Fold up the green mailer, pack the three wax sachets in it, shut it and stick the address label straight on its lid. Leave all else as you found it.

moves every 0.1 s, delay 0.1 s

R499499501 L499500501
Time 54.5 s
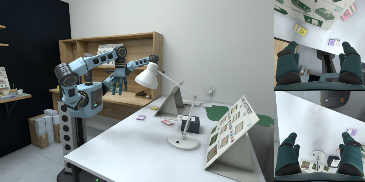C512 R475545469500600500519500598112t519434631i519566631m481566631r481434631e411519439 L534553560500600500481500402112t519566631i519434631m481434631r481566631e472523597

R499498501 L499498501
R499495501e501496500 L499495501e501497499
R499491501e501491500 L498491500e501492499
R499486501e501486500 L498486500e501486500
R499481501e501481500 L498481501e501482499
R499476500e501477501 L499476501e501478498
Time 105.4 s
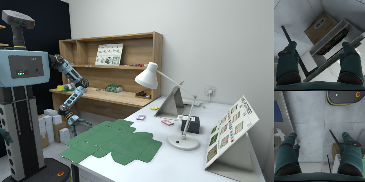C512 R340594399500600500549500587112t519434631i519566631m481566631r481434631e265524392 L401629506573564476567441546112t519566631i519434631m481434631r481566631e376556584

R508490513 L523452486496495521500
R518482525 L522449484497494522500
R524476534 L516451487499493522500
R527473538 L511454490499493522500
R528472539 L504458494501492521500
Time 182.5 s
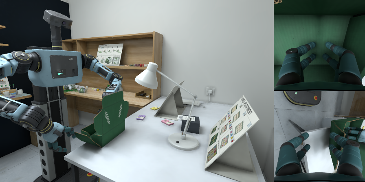C512 R415597418528580553537440571053t519465631i519534631m481534631r481466631e330524391 L457612473500600501546498589023t519523630i519483629m481483629r481517629e458540547

R523482545
R522492543
R520500540e523512502
R517509536
R516515532
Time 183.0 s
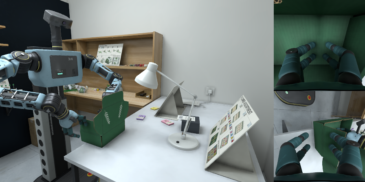C512 R425591435527580553537440571053t519465631i519534631m481534631r481466631e337527392 L457612473500600501546498589023t519523630i519483629m481483629r481517629e458540547

R513521527m500501501
R511524522499500501500t500501500i500500501m500500501r500501500
R507521516494500503500t500504500i500494500m500494500r500507500
R504516510488500506500t500508499i500488498m500488498r500513498
R503511506484500507500t500511498i500484497m500484497r500516497
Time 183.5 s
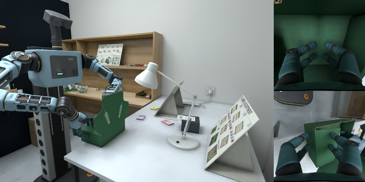C512 R430598446527581552537442572050t519466631i519533631m481532631r481467631e346533394 L457612473500600501546498589023t519523630i519483629m481483629r481517629e458540547

R503509505482500508500t500499500i500502500m500502500r500498500
R503509505483500508500i500506501m500506501
R503509505484500508500t500495501i500509501m500509501r500494501
R503509503485500508500t500497501i500507501m500507501r500496501
R502509502485500508500t500501500i500499500m500498500r500502500
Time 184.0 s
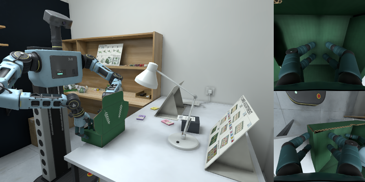C512 R431602448517593532543464583046t519468631i519531631m481531631r481469631e355535396 L457612473500600501546499589023t519523630i519483629m481483629r481517629e458540547

R501513501484500508500t500507499i500489499m500489499r500510499
R501516500485500507500
R500515499487500506500
R500511499491500504500m500495499r500507498
R499509498494500503500t500503499i500497499m500496499r500507498
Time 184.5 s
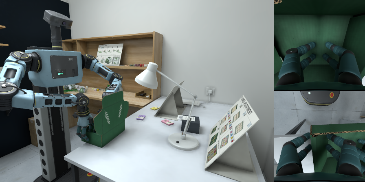C512 R431607447506599512546487588035t519473630i519524630m481524630r481473631e365537400 L457612473500600501546499589023t519522630i519483629m481483629r481517629e458540547

R499507497495500502500t500508499i500492499m500492499r500512498
R498505497496500502500i500490498m500489498r500511498
R498503496495500502500t500508499i500489498m500488498r500512498
R498501495495500503500t500508499i500488497m500488497r500513497
R497501495495500503500t500508498i500487496m500487496r500514496
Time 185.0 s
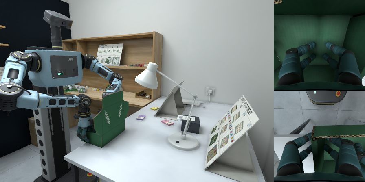C512 R430609446503600504546495589023t519480630i519518629m481518630r481480629e368537401 L457612473500600501546499589023t519522630i519483629m481483629r481517629e458540547

R498499495i500486496m500486495r500514496e504495499
R498498496t500507498i500484494m500483494r500514495
R498498496t500507497i500482493m500482493r500515494
Rt500508497i500481493m500481492r500516493
Rt500509496i500481492m500480491r500518492
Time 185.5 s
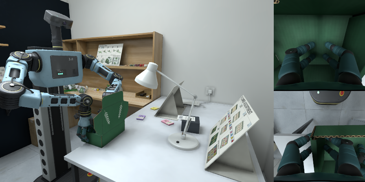C512 R430609445500600500546500589020t519482630i519518630m481518630r481482630e370536401 L457612473500600501546499589023t519521630i519482629m481482629r481517629e458540547

R499500499t500510496i500481492m500480491r500519492
Rt500510496r500519491
R500500501r500519491
Rt500513496i500487494m500486494r500522489
Rt500513495i500486493r500523488
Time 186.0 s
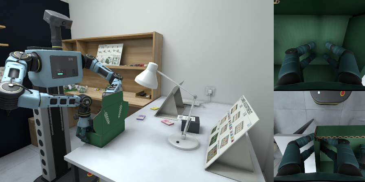C512 R429610444500600499546501589005t519486628i519507626m481507626r481487628e369536401 L457612473500600501546499589023t519521630i519482629m481482629r481517629e458540547

Rt500514495i500485493m500484493r500524488
R501499502t500514494i500483492m500482491r500525487
Ri500482491m500481490r500526486
Rt500515493i500481489m500480489r500527484 L500507502
Rt500516492i500480488m500479488r500528483 L500500502
R505499499t500517492i500479487m500479487r500529482 L505496499
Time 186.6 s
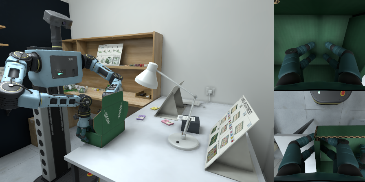C512 R429609444500600499546501589004t519487628i519507627m481507627r481488629e369536401 L457612473500600501546499589023t519521630i519482629m481482629r481517629e458540547

R513499494500501500500 L513496493499501500500
R519499489 L520497488
R522499486500502500500 L523498484500502500500t500501501i500498501m500498501r500503501
R523500484 L524499483500502500500r500502500e498492477
R524500484500502500500 L525499483
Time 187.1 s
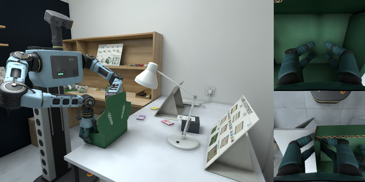C512 R435609441499600499547501588003t519488628i519507627m481508627r481489629e372536402 L463611469500600501547500588028t519522631i519478631m481478631r481522631e458539544

R520500486 L522503486
L513510492499501499500
R504499497500501499500 L506513497
Lm500499500
Li500499500
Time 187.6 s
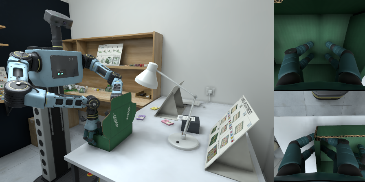C512 R442609436500600499549501587003t519488628i519507627m481508628r481489629e375535404 L470612464500600500549500587029t519523631i519478631m481478631r481523631e457537536

hold
L501512501t499500500
Lm500498501
Rt500512494i500484491m500483491r500522487
Rt500504498i500494497m500494497r500508496 Lr500500501
Rt500499500i500501500m500501500r500499500
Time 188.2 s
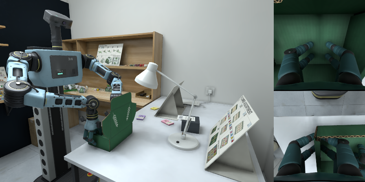C512 R442609436500600499549500587004t519488628i519508627m481508628r481489629e375535404 L470612463500600500549500587030t519523631i519478630m481478630r481523631e457537536

Rt500497500i500503500m500503500r500497500 Li500498501
Lm500497502
Lt500499501
R501498499 Li500498502m500496502
R505484496500499501500t500501500
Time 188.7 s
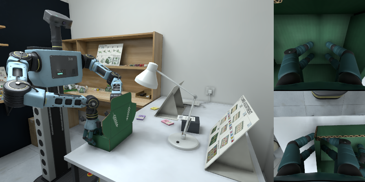C512 R441609436500600499549500587010t519485628i519511628m481512628r481486629e375535404 L470612463500600500549500587029t519523631i519478630m481478631r481523631e457537536

R509467494500498501500 Li500497502r500500501
R515454492
R517452493t500499503i500507503m500506503r500500502
R514466495t500499503 Lm500495501r500500501
R509483498t500501502
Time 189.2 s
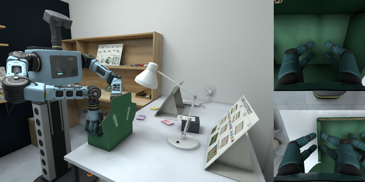C512 R446594434500600499548501588013t519485630i519514629m481514629r481485630e377530403 L470612464500600500549500587029t519523631i519478631m481478631r481523631e457537536

R505496499t500504500m500503501r500503501
R504500500500500500500t500505500r500504501
R504502501t500505500r500504500 Li500497501
R504502501t500505500r500505500
R504503501t500505500r500505500 Lm500495501
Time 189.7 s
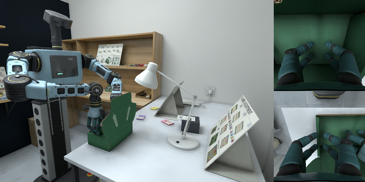C512 R448592434500600499547501588012t519490631i519518631m481518631r481489631e379529403 L470612464500600500549500587029t519523631i519477631m481478631r481523631e457537536

Rt500505500r500505500 Lm500495502
R502505500t500502500r500503500 Li500497501m500494502r500501501
R502508500t500506497i500490497m500490497r500509496
R501510500t500501500i500496500m500496500r500502500
R501511499i500497501m500496501
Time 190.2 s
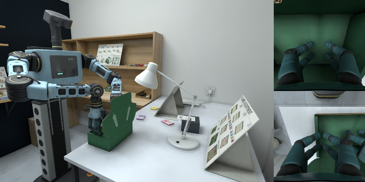C512 R448593434500600499547501588001t519497630i519514630m481515630r481497630e379529404 L470612464500600500549500587029t519523631i519477631m481477631r481523631e457537536

R501511499i500498501m500498501
R501511499i500497501m500497501r500499501 Li500496502
R501512499i500496500m500495500
R501513499i500495500m500495500 Lt499501501r500502501
Ri500494500m500494500 Lt499501500
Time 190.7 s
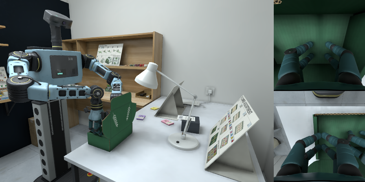C512 R448595434500600499547501588000t519499629i519512631m481512632r481499629e380530404 L470612464500600500549500587029t519522631i519477631m481477631r481522631e457537536

Rm500493499 Li500497501
Ri500492499m500492499 Li500497501m500494501r500503501
R499505495t500503499i500486494m500485493r500507497
R499494495t500511493i500473484m500473484r500519488 Lt500502501
R499484496t500516490i500466478m500466477r500525482
R500482497t500518488i500465475m500464474r500528479 Lr500504501
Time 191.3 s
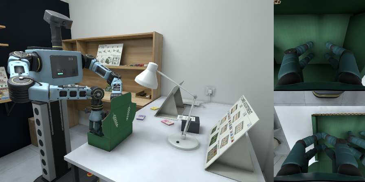C512 R449596435500600499547501588000t519500629i519510632m481510633r481500629e380531405 L470612464500600500549500587029t518522631i519477631m481477631r481522631e457537536

Ri500465475m500464474r500528478
hold
hold
hold
hold
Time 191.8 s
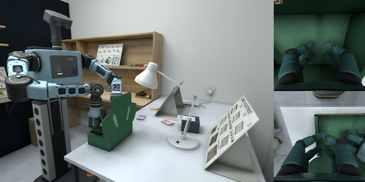C512 R448592434500600499548501588000t519500629i519509632m481509632r481501628e379529404 L470612463500600500549500587029t518523631i519478631m481477631r481523631e457537536

Lt501501500i500495501
R501501499t500513492i500472482m500471481r500521485
Rt500506496i500481490m500480489r500512493
R501501498t500500499i500491495m500490495r500502498 Lt500501501m500493502
Rt500497501i500496498m500495497r500498500
Li500495502
Rt500499500i500497498m500496497r500500499
R501501500m500496498r500501499
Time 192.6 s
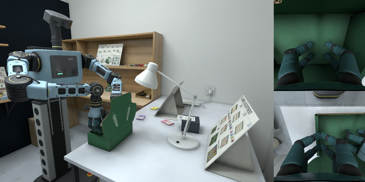C512 R448592433500600499547501588000t519497629i519509631m481510632r481497629e379529404 L470612463500600500549500587030t519523631i519477631m481477631r481523631e457537536

hold
R499501494503500498500t500498500i500499499m500499499r500499500e493497493 Lm500493502
R496500482509500495500t500487502i500509501m500509501r500488502
R493499471515500493500t500476502i500520501m500520501r500476502
R490498466518500492500t500475501i500522501m500522501r500474501 Lm500493502
R490498464519500491500t500484500m500516500
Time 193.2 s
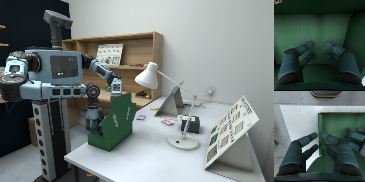C512 R447591429504600507547491588016t519484631i519516632m481516632r481486631e374529400 L470612463500600500549500587030t519523631i519477631m481477631r481523631e457537536

R490497464519500490500i500507499r500491499
R491498463520500490500t500499500m500503499r500497500
R491498463519500490500m500500499 Lr500502502
R496498464519500490500
R503499465518500491500r500501500 Lt500501501
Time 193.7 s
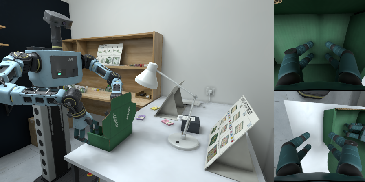C512 R443590415518592535544461581046t519469631i519531631m481532631r481468631e357529394 L470612463500600500549500587030t519523631i519477631m481477631r481523631e457537536

R513499469515500493500t500501500i500499500
R522500475509500495500m500499500 Li500495502
R529500482r500501500 Lr500503501
R533500488 Li500494502
R531500497
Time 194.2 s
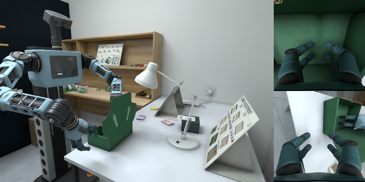C512 R448589403527581551538442572045t519470631i519531631m481530631r481469631e361531396 L470612463501600500549500587030t519523631i519477631m481477631r481523632e457537536

R525500509
R518501518
R514501522e508499503 Li500494501
R506501522
R493501520 Lr500502500
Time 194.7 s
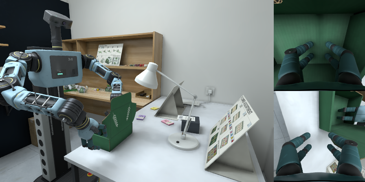C512 R457589406527582551538442572045t519470631i519530631m481530631r481470631e370532399 L470612463500600500549500587030t519523631i519477631m481477631r481523631e457537536

R483501517
R481500515
R484500514
R488500516
R491500517 Lt500501500
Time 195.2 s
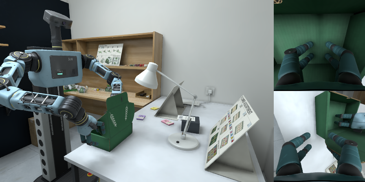C512 R452589413528582550539443572045t519470631i519530631m481529631r481470631e363532396 L470612463500600500549500587030t519523631i519477631m481477631r481523631e457537536

R493500519m500503501
R495500520500499499500m500505501
R497501522499499498500
R501502522497498497500m500510502
R506501521494499498500m500511502
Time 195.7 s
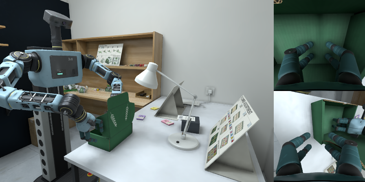C512 R450589420530582549538443572044t519470631i519530631m481523630r481470631e358532395 L470612463500600500549500587030t519524631i519477631m481477631r481524631e457537536

R509500519492499498500m500511501
R512499518491500498500m500510501 Li500493502m500492502r500501501
R515499516491500498500m500511501
R517499513490500498500 Lt500500501
R519499510491500498500e518495504
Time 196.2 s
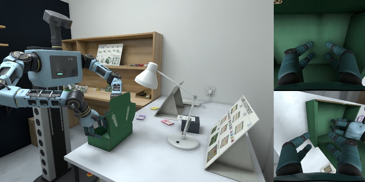C512 R453589427532586540537450578044t519470631i519530631m481530631r481470631e360532396 L470612463500600500549500587030t519523631i519477631m481477631r481524631e457537536

R520500508492501499500
R521500504494501499500
R521500501m500503500 Lt499501501
R518500499m500502500
R511501499499500500500m500499500 Li500494502
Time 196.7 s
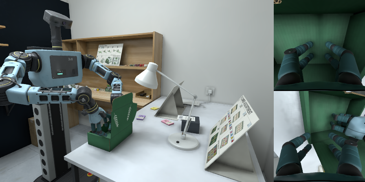C512 R460588430534589531536458583044t519470631i519530631m481535632r481470631e368531398 L470612463500600500549500587030t519523631i519477631m481476631r481523631e457537536

Lr500502501
Rm500499500
R493501504m500498500 Lm500494501
R477501512
R464501521m500498500
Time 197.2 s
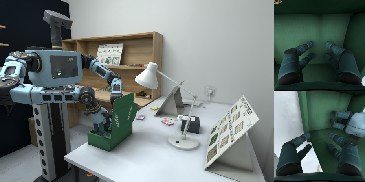C512 R462588430534589530536458583044t519470631i519530631m481533631r481470631e370531399 L470612463500600500549500587030t519523631i519476631m481476631r481523631e457537536

R457501528m500498500 Lt499502501
R464501527 Li500495502
R478501518
hold
hold
